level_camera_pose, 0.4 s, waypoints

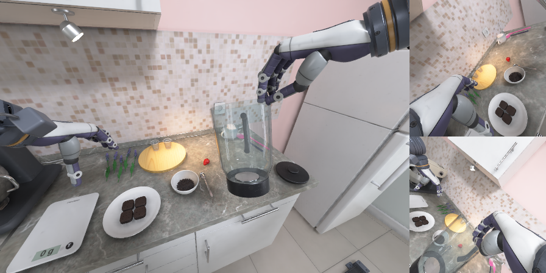R 127 76 269, -26 93 27, -65 -38 66, 0, tips 16 46 121, 21 58 125, 4 58 125, -12 49 120, -28 60 109. L -267 228 259, 2 99 10, -15 10 -98, 96, tips 15 12 123, 21 -106 124, 4 -106 125, -13 -107 122, -28 -104 102. Base. Head -3 31. Camera 1433, 0 52 86, 100 0 0
R532519317474593527435462566000t500500500i500500500m500500500r500500500l500500500 L433557315502599510485510402096t500500500i500500500m500500500r500500500l500500500 B500500500 E500500

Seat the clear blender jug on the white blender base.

R528505311472592527434461564000t503524486i499480491m501487493r499501500l500498500 B500499500
